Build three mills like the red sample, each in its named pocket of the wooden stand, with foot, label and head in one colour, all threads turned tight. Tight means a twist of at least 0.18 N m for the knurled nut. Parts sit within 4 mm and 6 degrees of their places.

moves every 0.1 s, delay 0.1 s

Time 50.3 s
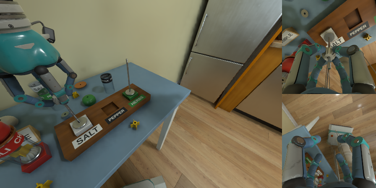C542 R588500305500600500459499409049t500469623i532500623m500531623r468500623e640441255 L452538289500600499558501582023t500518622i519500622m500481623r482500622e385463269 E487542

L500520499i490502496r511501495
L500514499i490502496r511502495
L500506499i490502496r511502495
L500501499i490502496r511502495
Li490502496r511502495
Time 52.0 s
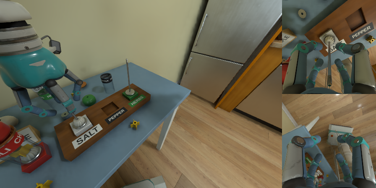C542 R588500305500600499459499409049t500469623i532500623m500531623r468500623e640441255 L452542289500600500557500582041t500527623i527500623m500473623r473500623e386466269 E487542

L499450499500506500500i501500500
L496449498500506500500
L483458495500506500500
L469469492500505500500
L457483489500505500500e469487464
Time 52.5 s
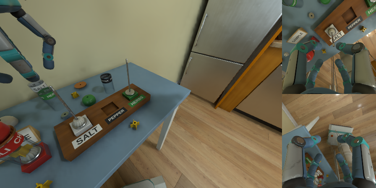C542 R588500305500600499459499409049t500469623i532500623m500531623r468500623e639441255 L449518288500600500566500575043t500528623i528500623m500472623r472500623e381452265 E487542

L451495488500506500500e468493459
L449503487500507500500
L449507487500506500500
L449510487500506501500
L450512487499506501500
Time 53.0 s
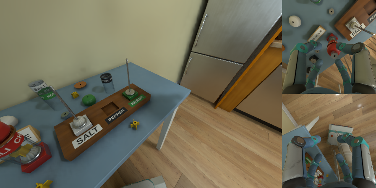C542 R587500305500600499459499409049t500469623i532500623m500531623r468500623e640441255 L421517282500600500574499567043t500528623i528500623m500472623r472500623e364449242 E487542

L451513488499506500500
L450514488500506500500
L450516488500507500500
L451517488500507501500
L452517488500506501500
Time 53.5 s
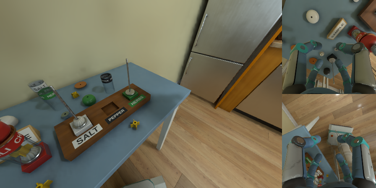C542 R588500305500600500459499409049t500469623i532500623m500531623r468500623e640441255 L394525276501600500582500558043t500528623i528500623m500472623r472500623e356450220 E487542

L452517488500506500500
L452517488500506500500
L452517488500507500500
L452518488500507500500
L452518489500506500500
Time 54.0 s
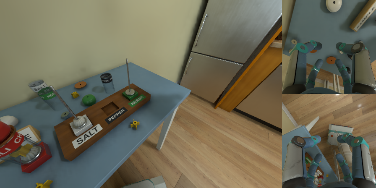C542 R588500305500600500459499409049t500469623i532500623m500531623r468500623e640441255 L368535271501600500588500548043t500528623i528500623m500472623r472500623e355450207 E487542

L452518489500506501500e500501497
L452519488500506501500
L452519489501507500500
L453520488500507500500
L453520488500506500500
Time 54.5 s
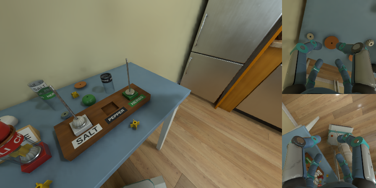C542 R588499305500600500459499409049t500469623i532500623m500531623r468500623e639441255 L344545265500600500592500539043t500528623i528500623m500472623r472500623e355452205 E487542

L454521489500506500500
L457522490500506501500
L462522491500506501500
L473518493500505500500
L484513495501503500500
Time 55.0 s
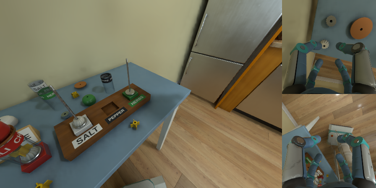C542 R587499305500600500459499409049t500469623i532500623m500531623r468500623e640441255 L319558260500600499596500528043t500528623i528500623m500472623r472500623e354462211 E487542

L493507498
L498502499
hold
hold
L500506500
L499514501
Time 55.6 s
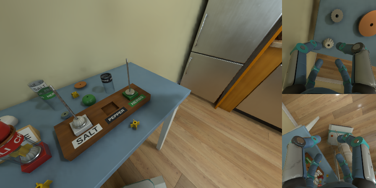C542 R588499305500600500459499409049t500469623i532500623m500531623r468500623e640441255 L316561259500600500597500526043t500528623i528500623m500472623r472500623e354466213 E487542

L500521501
L500524501
L500520500
L500513499
L500505500
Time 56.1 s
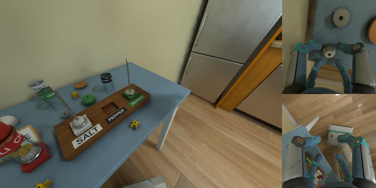C542 R587499305500600499459499409049t500469623i532500623m500531623r468500623e640441255 L316572260500600500597500526043t500528623i528500623m500472623r472500623e354474216 E487542

hold
hold
L500500500t500497500i497500500m500504500r503500500
L500501500500501500500t500489500i489500500m500511500r511500500
Lm500511500
L501501499500500500500t500489500i489500500m500511500r511500500
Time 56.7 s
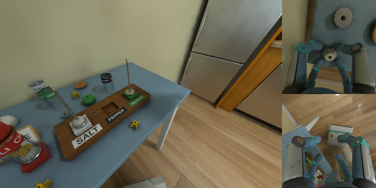C542 R588499305500600500459499409049t500469623i532500623m500531623r468500623e640441255 L315573260500600500597500526037t500525623i526500623m500474623r474500623e355476217 E487542

Lt500500499i499500499m500502499r502500499
Lt500497498i495500497m500507497r506500497
Lt500494496i491500495m500512494r511500494
Lt500492496i489500495m500512494r512500494
Li490500496r511500495
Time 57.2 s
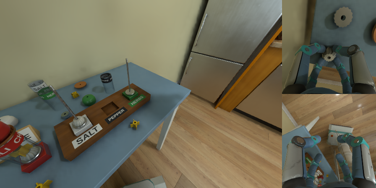C542 R588499305500600500459499409049t500469623i532500623m500531623r468500623e640441255 L315574260500600500597500526026t500519622i519500622m500480623r480500622e355475217 E487542

L500499500
L501491500
L504482501
L515473505
L528469510
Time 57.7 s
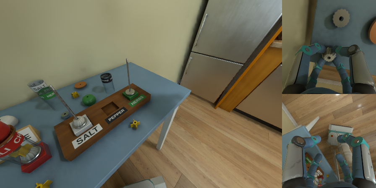C542 R588499305500600499459499409049t500469623i532500623m500531623r468500623e640441255 L316570260500600500597500526025t500519622i519500622m500481622r481500622e354473216 E487542

L538470514e500469494
L544473517e501474496
L547476519
L548478518
L549479518
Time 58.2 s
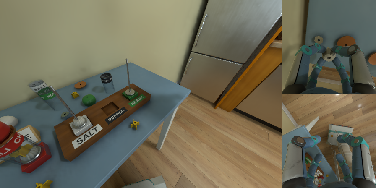C542 R588500305500600500459499409049t500469623i532500623m500531623r468500623e640441255 L336556268500600500597500526025t500519622i519500622m500481622r481500622e354459212 E487542

L549481519
L549482520
L549482520
L549482519
L550484518
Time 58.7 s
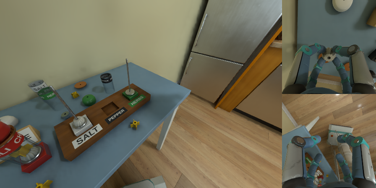C542 R587500305500600499459499409049t500469623i532500623m500531623r468500623e640441255 L363546278500600500597500526025t500519622i519500622m500481622r481500622e355455215 E487542

L550484519e505498526
L550484520
L550484520
L550484519
L550485519
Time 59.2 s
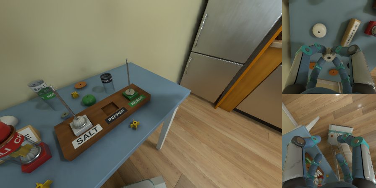C542 R588500305500600500459499409049t500469623i532500623m500531623r468500623e640441255 L390538288500600500597500526025t500519622i519500622m500481622r481500622e358455229 E487542

L550485519
L551485519e520498539
L551485519e523497539
L550485519e526497538
L550485519
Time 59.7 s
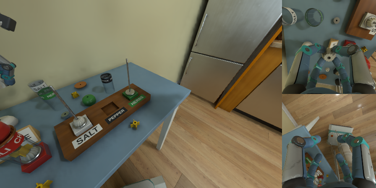C542 R588500305500600500459499409049t500469623i532500623m500531623r468500623e640441255 L418530298500600500597500525025t500519622i519500622m500481622r481500622e368455250 E487542

L550485519i491501496r510501496
L550486520
L550486519
L550486519
L551486519
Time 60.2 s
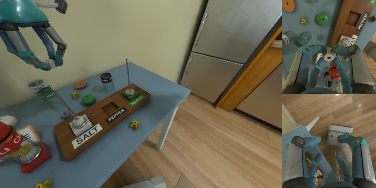C542 R588499305500600500459499409049t500469623i532500623m500531623r468500623e640441255 L445523309500600500597501526025t500519622i519500622m500481622r480500622e386454269 E487542

L551487519501500499500
L551488519i491501496r510501496
L550488519i491501496r510501496
L548491518500500500500i491501496r510501496
L545493517i491501496r510501496
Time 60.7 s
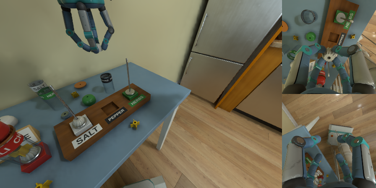C542 R588499305500600500459499409049t500469623i532500623m500531623r468500623e640441255 L472517319500600500597500526025t500519622i519500622m500481622r480500622e411454281 E487542

L534498513i491501496r510501496
L521502507i491501496r510501496
L509502503i491502496r510502496
L503500501i491502496r510502496
Li491502496r510502496
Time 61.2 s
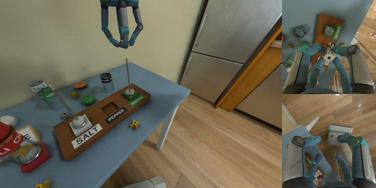C542 R587499305500600500459499409049t500469623i532500623m500531623r468500623e639441255 L488516325500600500597500526025t500519622i519500622m500481622r480500622e428455284 E487542

Li491502496r510502496
L500500499i491502496r510502496
L500506499i491502496r510502496
L501513499i491502496r510502496
L501517499i491502496r510502496
